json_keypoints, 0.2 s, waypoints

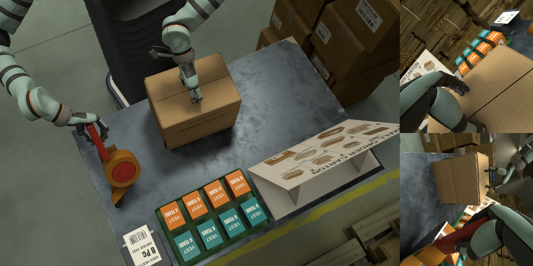R 450 -400 1009, 59 -9 -80, 14 99 -1, 16, tips 12 25 104, 16 53 104, 4 54 105. L 470 -88 1005, 1 0 -100, -100 10 -1, 60, tips 11 -3 105, 18 -75 106, 4 -77 105. Base. Camera 947 -412 2092, -29 23 -93, 58 82 2
{"right": {"points": [379.1, -389.8, 1105.7, 447.4, -418.2, 1009.5, 452.4, -382.6, 1009.3], "thumb": [11.7, 24.7, 103.9], "index": [15.8, 52.5, 104.4], "middle": [4.4, 54.0, 104.9]}, "left": {"points": [468.8, -87.6, 1125.0, 430.2, -84.2, 1004.6, 509.8, -92.0, 1005.4], "thumb": [10.7, -3.4, 104.5], "index": [18.3, -75.1, 105.8], "middle": [3.9, -76.9, 104.8]}, "base": [0.0, 0.0, 0.000]}

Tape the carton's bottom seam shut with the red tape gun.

{"right": {"points": [416.9, -395.1, 1137.9, 467.5, -413.3, 1030.1, 470.6, -392.3, 1030.1], "thumb": [16.9, 56.8, 87.7], "index": [16.8, 31.5, 95.4], "middle": [3.4, 42.0, 99.9]}, "left": {"points": [468.5, -87.1, 1117.7, 429.1, -83.4, 997.3, 510.5, -91.2, 998.2], "thumb": [12.3, -2.6, 104.6], "index": [18.2, -76.2, 105.6], "middle": [3.7, -77.0, 104.9]}}
